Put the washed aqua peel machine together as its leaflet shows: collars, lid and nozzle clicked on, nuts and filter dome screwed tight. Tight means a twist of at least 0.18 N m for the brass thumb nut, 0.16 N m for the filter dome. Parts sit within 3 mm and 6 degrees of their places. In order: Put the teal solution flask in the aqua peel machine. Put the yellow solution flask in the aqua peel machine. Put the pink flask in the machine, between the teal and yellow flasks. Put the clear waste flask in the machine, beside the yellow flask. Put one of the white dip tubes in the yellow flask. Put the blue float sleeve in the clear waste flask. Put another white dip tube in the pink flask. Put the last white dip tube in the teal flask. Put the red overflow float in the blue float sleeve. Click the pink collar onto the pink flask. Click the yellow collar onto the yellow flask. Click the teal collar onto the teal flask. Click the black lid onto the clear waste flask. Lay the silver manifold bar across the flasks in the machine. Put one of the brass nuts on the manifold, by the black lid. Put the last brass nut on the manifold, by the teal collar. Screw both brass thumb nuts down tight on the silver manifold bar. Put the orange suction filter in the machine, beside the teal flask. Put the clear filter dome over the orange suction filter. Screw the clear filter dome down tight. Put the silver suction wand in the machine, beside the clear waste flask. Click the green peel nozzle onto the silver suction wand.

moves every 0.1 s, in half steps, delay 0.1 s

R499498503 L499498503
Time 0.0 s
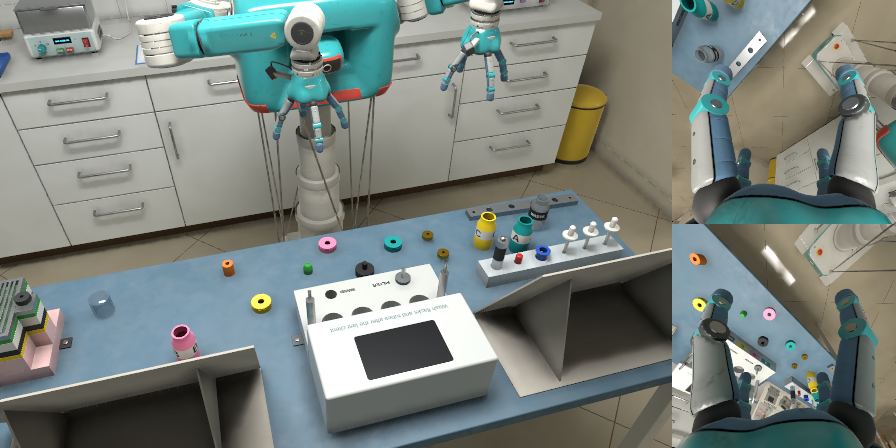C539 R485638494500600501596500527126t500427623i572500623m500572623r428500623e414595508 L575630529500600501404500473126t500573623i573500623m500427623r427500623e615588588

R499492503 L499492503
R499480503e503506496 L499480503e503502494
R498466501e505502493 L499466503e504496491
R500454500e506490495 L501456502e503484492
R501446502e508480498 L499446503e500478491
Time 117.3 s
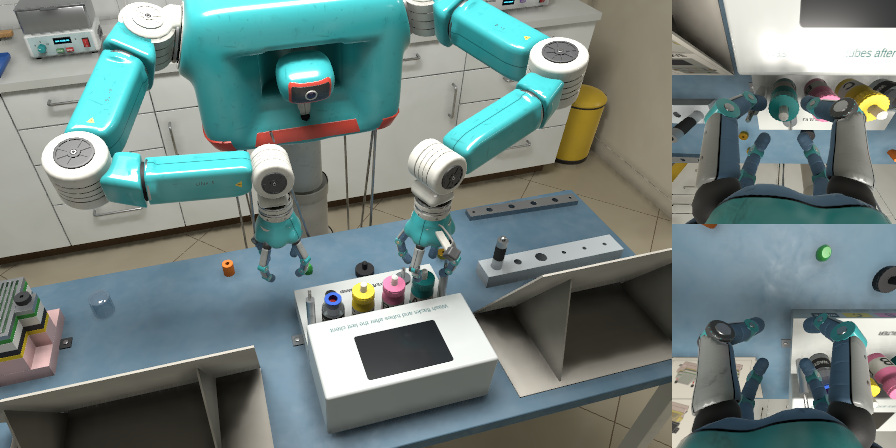C539 R472674430500600501586501449059t500464623i536500623m500536623r464500623e400611421 L537667423501600500449500414052t500533623i533500623m500467623r468500623e592595467

R554510535 L535468541
R573514545 L547488557501502502500
R585518555 L559502571
R591520559 L566510579e558488569
R591520559 L567518582502502499500
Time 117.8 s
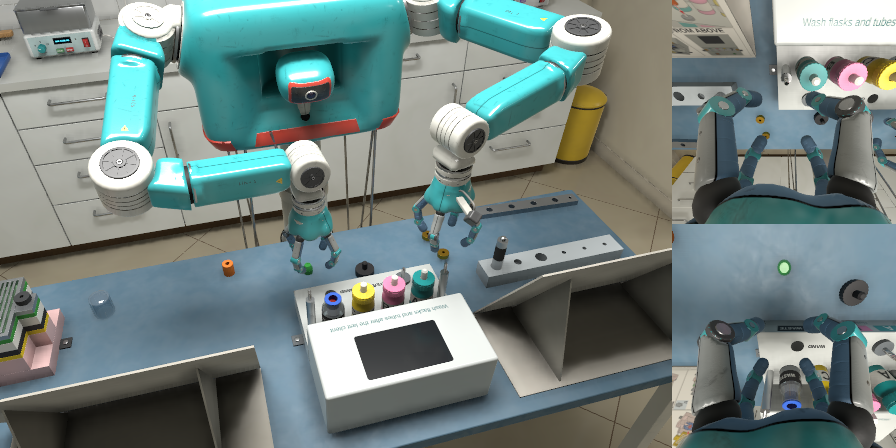C539 R488678441499600501586501449059t500464623i536500623m500536623r464500623e418617423 L548658435500600500448500414065t500539623i539500623m500461623r461500623e605590478

R588520556e594514533 L567520580
R575526549 L567522580
R558534538 L567524580
R533540524 L567526580500502500500
R514536511 L566528579
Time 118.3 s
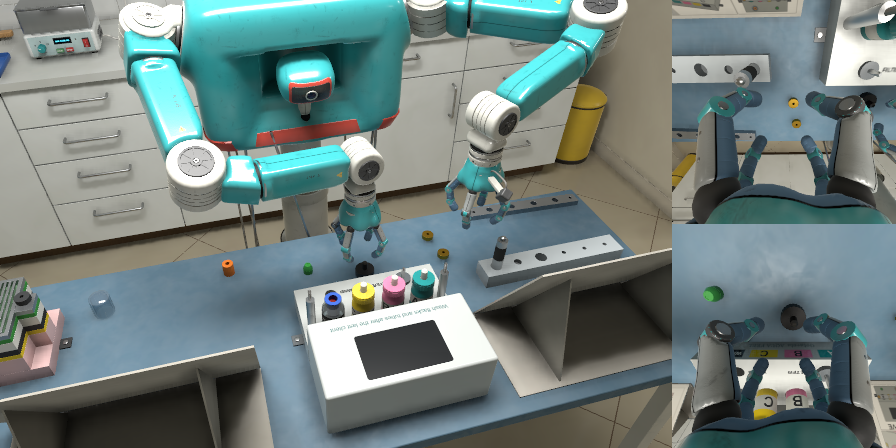C539 R510685454499600500586501449059t500464623i536500623m500536623r464500623e442622432 L567664458500600501448501415065t500539623i539500623m500461623r461500623e619587501

R505520504 L565534577
L564538575500502500500
L564540575
R498498501 L564540575
L564542575
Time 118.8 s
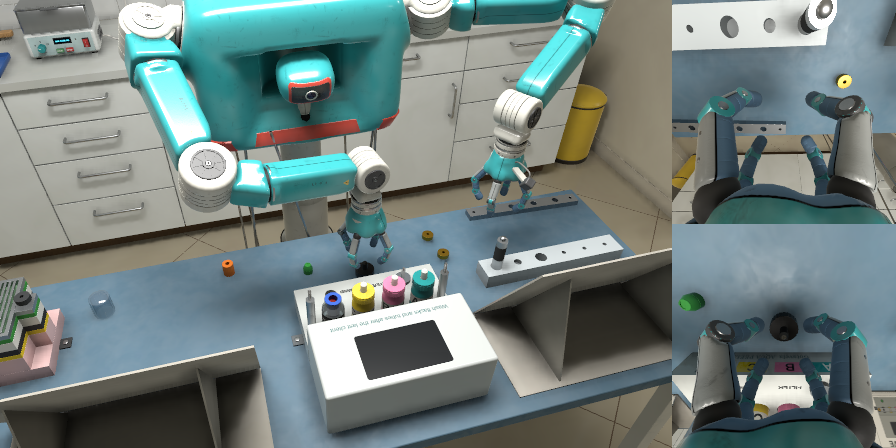C539 R512691456499600500586501449059t500464623i536500623m500536623r464500623e443625434 L585674479500600500446500416065t500539623i539500623m500461623r461500623e624583526

L563542573500502500500
L564542575
L564540575
L559540571500502500500
L553542563
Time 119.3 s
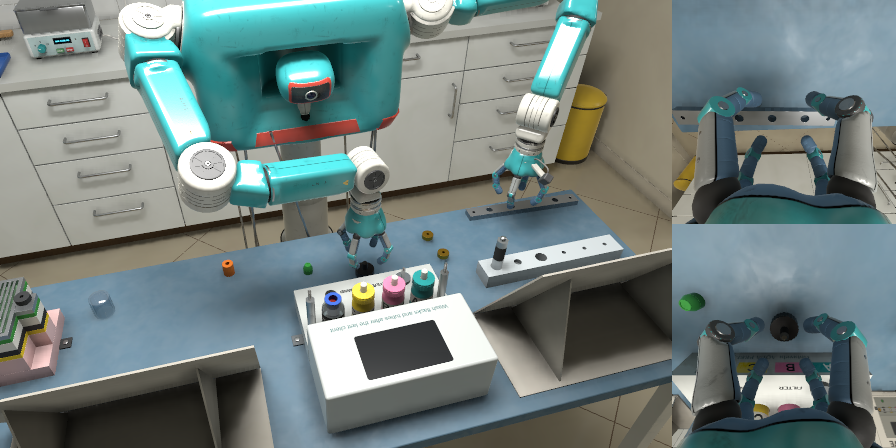C539 R512691456499600500586501449059t500464623i536500623m500536623r464500623e443625434 L601685497500600501445500416065t500539623i539500623m500461623r461500623e623578541

L536538542
L519532524
L506518511
hold
hold
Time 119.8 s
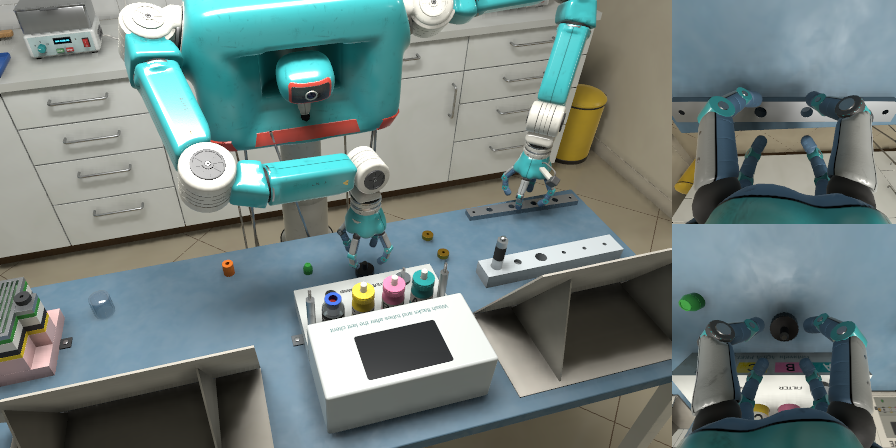C539 R512691456499600500586501449059t500464623i536500623m500536623r464500623e443625434 L611696509499600501445500417065t500539623i539500623m500461623r461500623e623580543

hold
hold
L501498497
hold
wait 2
R500512500
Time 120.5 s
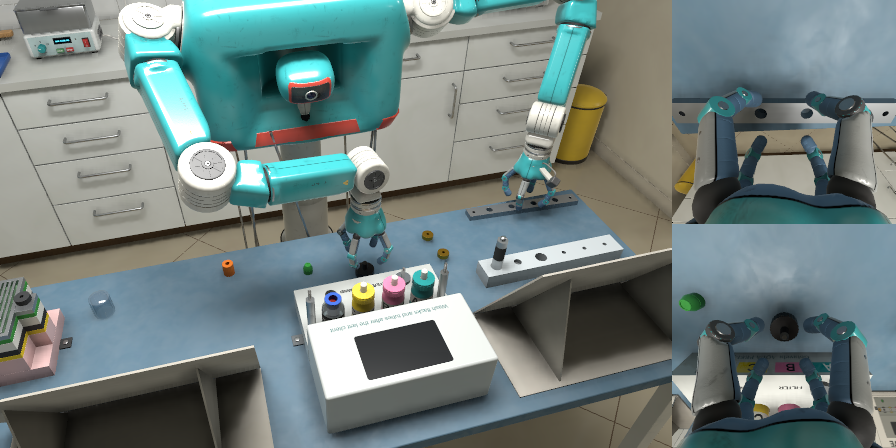C539 R512691456499600500586501449059t500464623i536500623m500536623r464500623e443625434 L611696509500600501445500417065t500539623i539500623m500461623r461500623e623580543

R500526500
R501538502
R501544502
R501538502
R498524501
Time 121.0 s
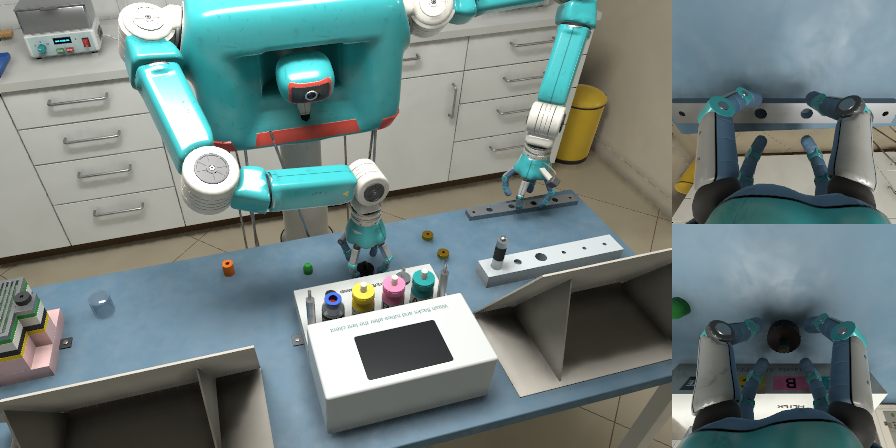C539 R512699456499600501586501449059t500464623i536500623m500536623r464500623e444629437 L611696509500600501445500417065t500539623i539500623m500461623r461500623e623580543

R498510501
hold
hold
Rt500504500i497500500m500496500r504500500
Rt500511500i489500500m500489500r511500500
Rt500503499i495500499m500495499r505500499
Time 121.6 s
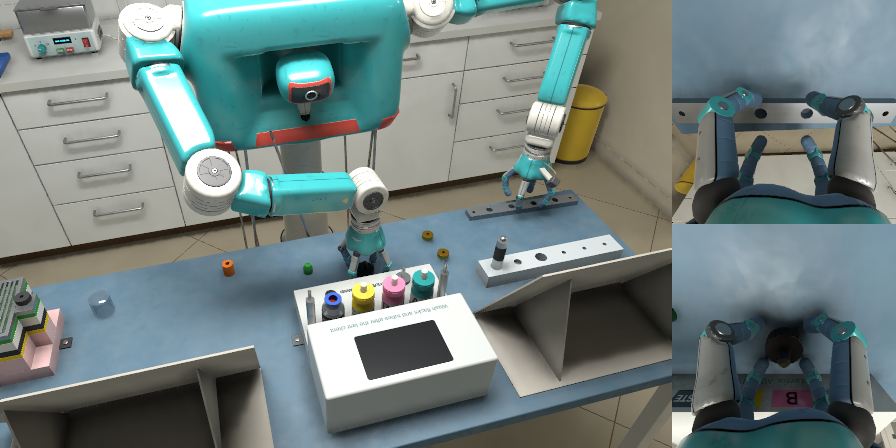C539 R512703456499600500586501449058t500464623i536500623m500536623r465500623e444631438 L611696509500600501445500417065t500539623i539500623m500461623r461500623e623580543

Rt500514496i479500494m500479493r521500493
Rt500504500i496500500m500496500r504500500
Rt500502502i504500502m500499502r498500502
Rt500508497i486500495m500487495r514500495
Rt500521489i469500483m500469482r532500482
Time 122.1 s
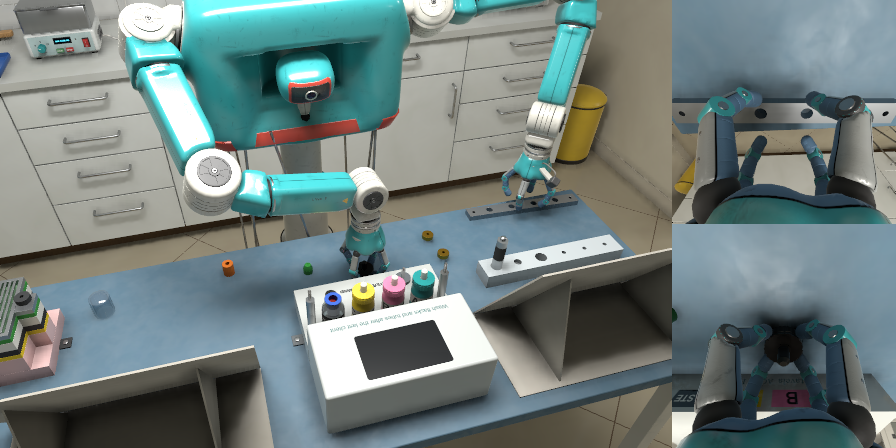C539 R512702456499600500586501449039t500473623i527500622m500525623r474500623e444630438 L611696509500600501445500417065t500539623i539500623m500461623r461500623e623580543

R500496500t500526484i463500475m500463473r537500474
R500482500t500522487i467500480m500467478r533500479
R500462500t500521488i469500481m500469480r531500481
R498438496i469500482
R494418489t500522488i468500480m500467479r532500480e491458471
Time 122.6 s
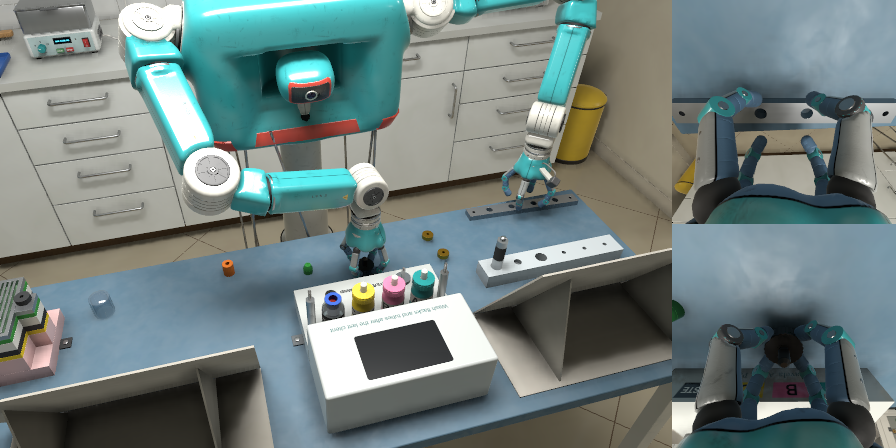C539 R512699456499600500586501449033t500476621i524500621m500523621r477500621e443629437 L611696509500600501445500417065t500539623i539500623m500461623r461500623e623580543

R488416472t500523487i467500479m500466477r533500478
R482422453
R474426437
R470430425
R468434422
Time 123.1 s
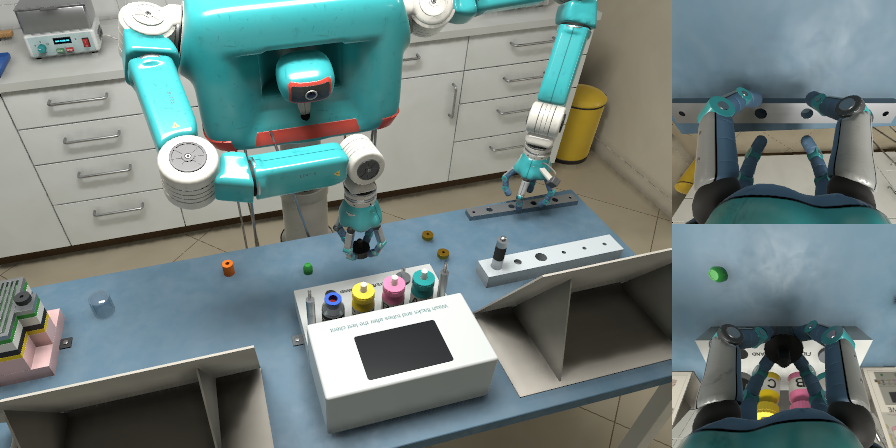C539 R508678445500600500586501449033t500476621i524500621m500523621r477500621e438617428 L611696509500600501445500417065t500539623i539500623m500461623r461500623e623580543

R467436420
R469440419
R467450420
R472468429
R477490442
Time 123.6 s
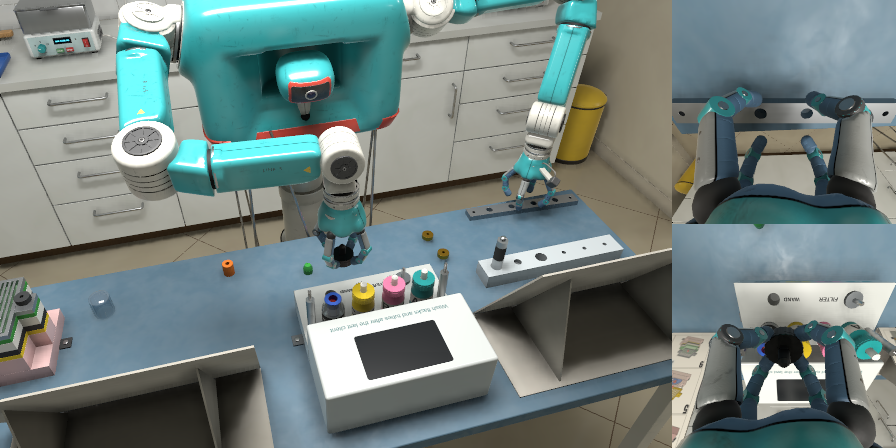C539 R500663425500600501586501449033t500476621i524500621m500523621r477500621e426607421 L611696509500600501445500417065t500539623i539500623m500461623r461500623e623580543

R483518459
R489542474r533501479
R494546488
R499538498
R501522502
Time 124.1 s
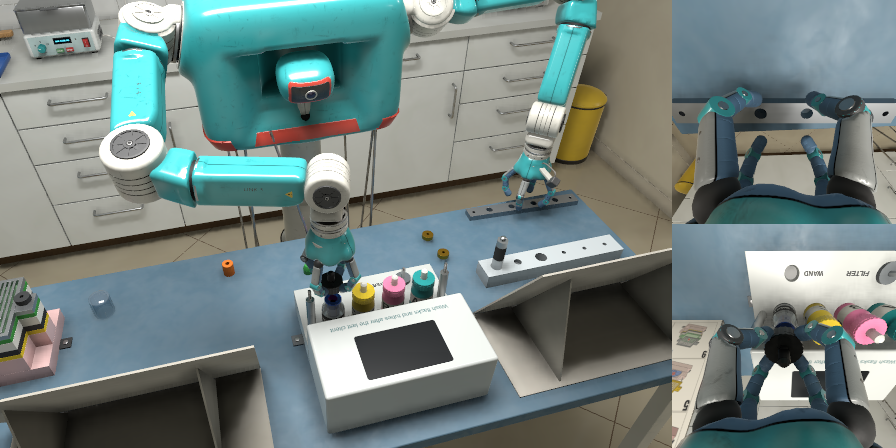C539 R495668412499600501586501449033t500476621i524500621m500523621r477500621e423609421 L611696509500600501445500417065t500539623i539500623m500461623r461500623e623580543

hold
hold
hold
R500504500502500499500i467501480m500466476r533501480 L498510501
R502512499504500498500 L496524502
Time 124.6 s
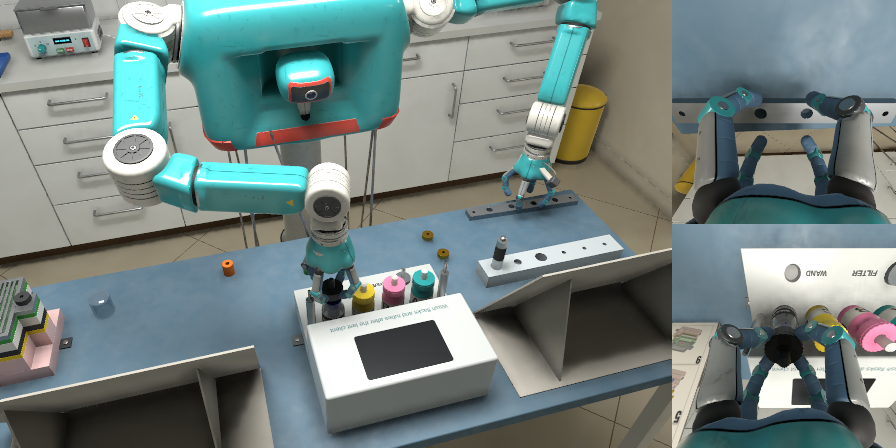C539 R495671412500600501586501449033t500476621i524500621m500523621r477500621e423611421 L611696509500600501445500417065t500539623i539500623m500461623r461500623e623580543

R502514499504500498500 L498528501e504524482
R500514500t500525485i465501477m500464473r535501477e503502501 L499522503t500496500i496500500m500504500r504500500e502518483
R501516502t500527483i463501475m500462471r537501475 L500510500t500488500i488500500m500511500r511500500
R499518503t500527482i463501474m500462470r537501474 Lm500511500r511500500
R498514501i463501474r537501474 Lt500497500i496500500m500504500r504500500
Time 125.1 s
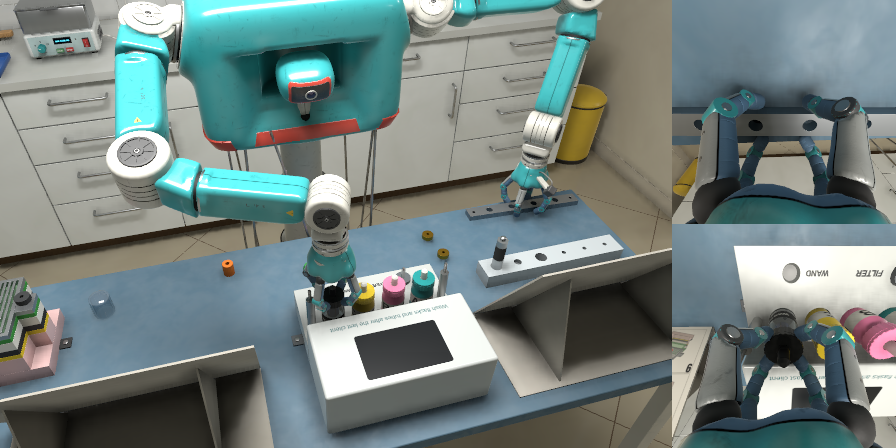C539 R496676412501600503586501449033t500476621i524500621m500523621r477500621e424612422 L611702509500600501445500417052t500532623i533500623m500467623r467500623e624584539

R500512500 L498498501t500487495i480500493m500520493r520500493
R498516501 Lt500475487i466500481m500535481r535500481
R498520501t500527483i463501474r537501474 Lt500468481i458500470m500542471r542500471
R498524501i463501475r537501475 Lt500470482i460500471m500540472r540500472
R498528501t500526484i462500472m500463473r538500472 Lt500471483i460500472
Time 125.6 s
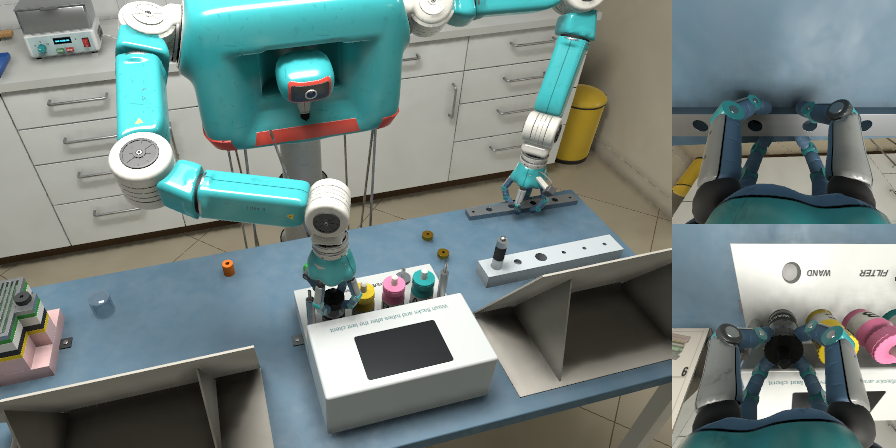C539 R496677412501600502586501449033t500476620i524500621m500522620r477500621e424613422 L610702509500600501445500417039t500526621i527500622m500474622r474500622e624585539

R498520501
R496512502
R498502501
R498494501
R498486501
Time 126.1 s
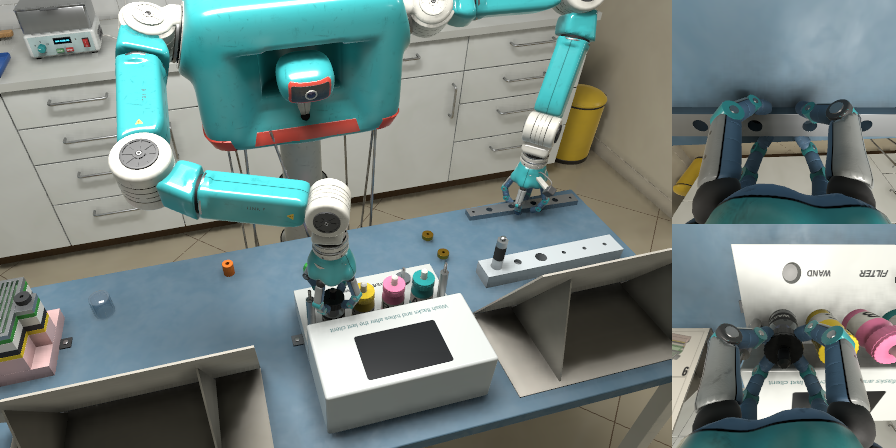C539 R496677412500600503586501449033t500476620i524500621m500522620r477500621e424613422 L610702509500600501445501417039t500526621i527500622m500474622r474500622e624585539

R499478503
R499482503
hold
hold
R500506500 L498480501
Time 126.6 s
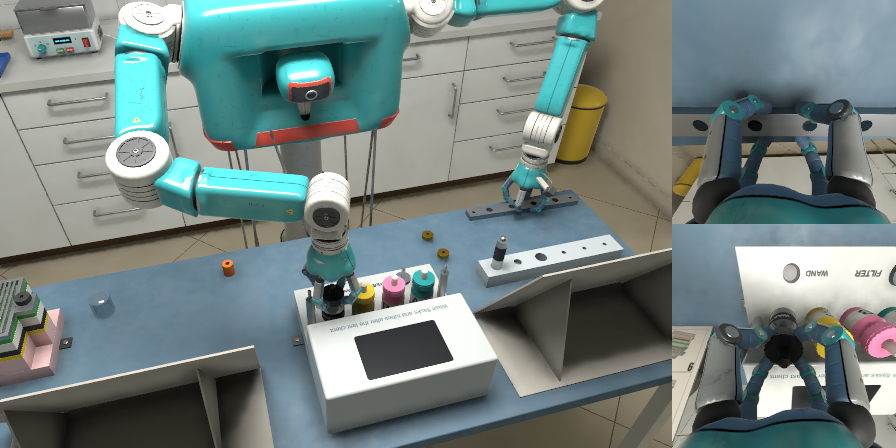C539 R496674412501600503586501449033t500476620i523500621m500522621r477500621e424612422 L610702509500600501445500417039t500526621i527500622m500474622r474500622e624585539

R499514503t500521489i469500481m500470481r531500481 L495460498
R499510503t500507498i488500496m500488496r512500496 L483446484
R498502501t500499500i501500500m500500501r500500501 L469440471500498500500
Rt500498500i501500500m500502500r499500500 L451446453
Rt500498499i502500499m500502499r498500499 L435456439
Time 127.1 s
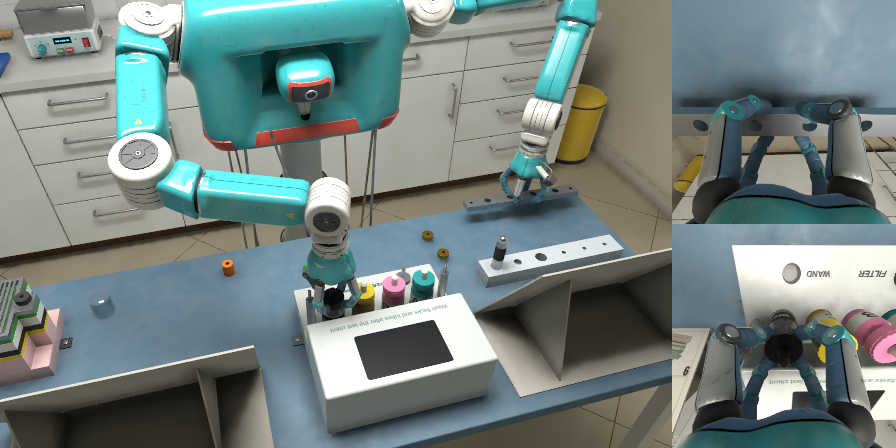C539 R496677412501600503586501449037t500474621i526500622m500524622r475500622e424613422 L606691504500600501445501416039t500526621i527500622m500474622r474500622e623578542

Rt500498499m500502499r498500499 L426462430
R500496500i501500500 L425462429500498500500
R498482501 L425460429
R499462503t500501500 L425460429e502524429
R498440501t500501501i502500501m500503501r497500501 L425462429
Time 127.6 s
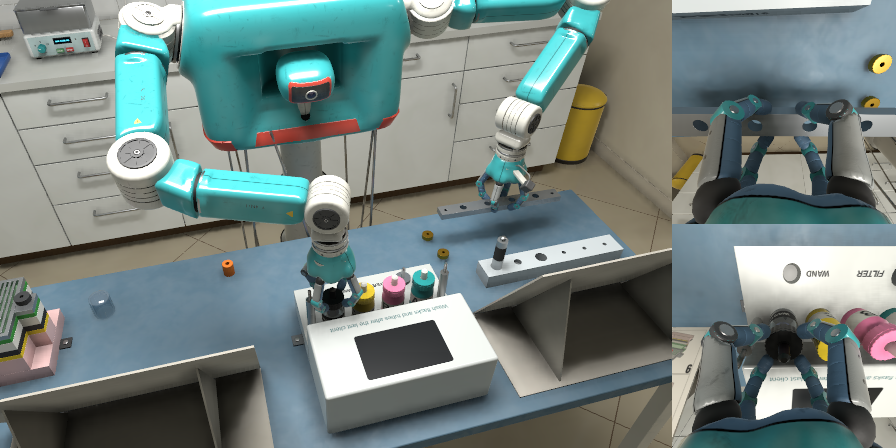C539 R496674412500600503586501449041t500472620i527500621m500526621r473500621e424613422 L586681485500600501446501416039t500526621i527500622m500474622r474500622e624584530

R496426502t500497502i505500501m500506501r495500501 L426462430
R487428505t500495502i505500501m500506502r494500502 L426460430500498500500
R472444510t500495502i505500501m500505501r495500501 L426460430
R452466516m500503501e452480491 L423462430
R433486519t500498501 L423462430
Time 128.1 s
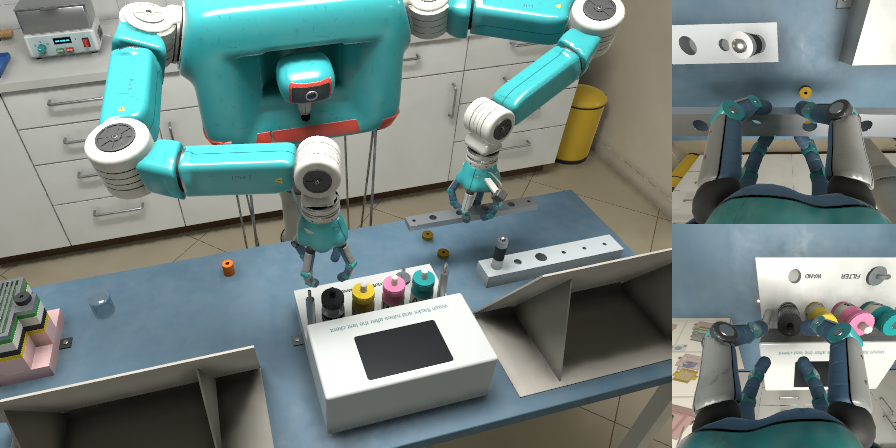C539 R491658413501600503586501449052t500468623i533500623m500533622r467500623e419605419 L565671465500600501447501415039t500526621i527500622m500474622r474500622e620591507

R415500524 L425464429498498501500e455504409
R404510527499500503500 L423466430
R399514528 L423468430
R399516528 L423472430
R401518527 L423474430
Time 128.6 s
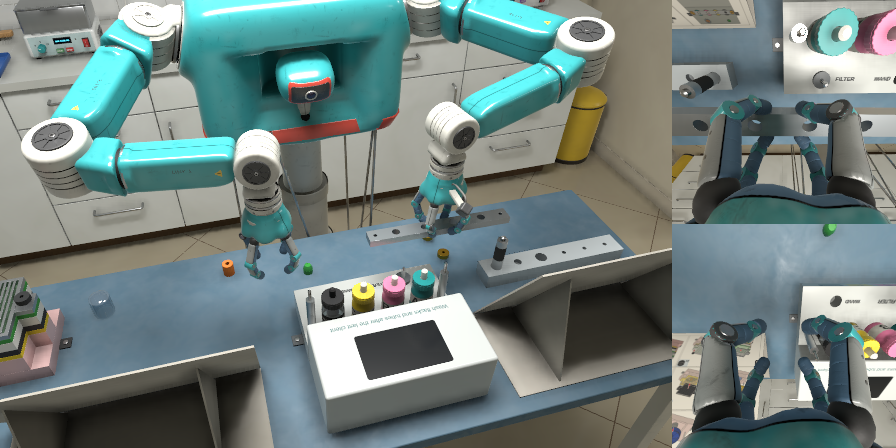C539 R467660419500600502586501449054t500466623i534500623m500534623r466500623e396605420 L544663445500600501448501415039t500526621i527500622m500474622r474500622e607593481

R402518528500500500500 L423474430
R402518528 L422476428500498500500
R402518528 L425482429
R401518527 L430492435
R401518527498500501500 L441502447
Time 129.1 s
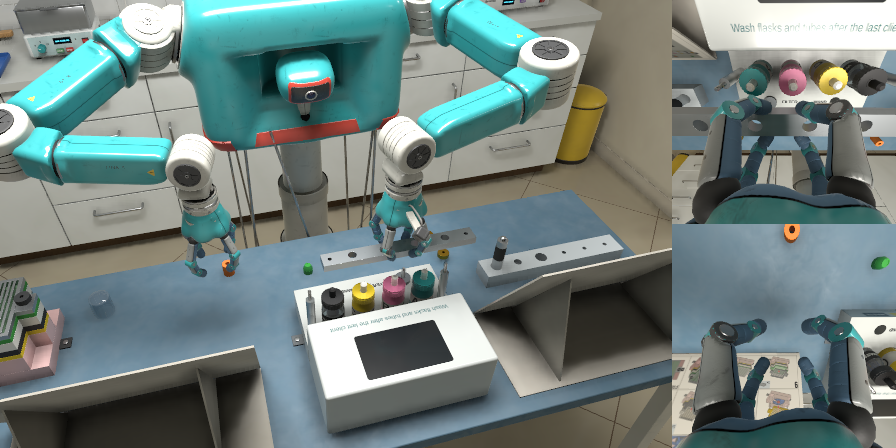C539 R439666426500600502586501449054t500466623i534500623m500534623r466500623e370604430 L523659424500600502449501414039t500526621i527500622m500474622r474500622e586594463

R408518527 L462512466
R418520525 L482520482
R444522518501500502500 L495514496
R467522510 L500502500
R485512506
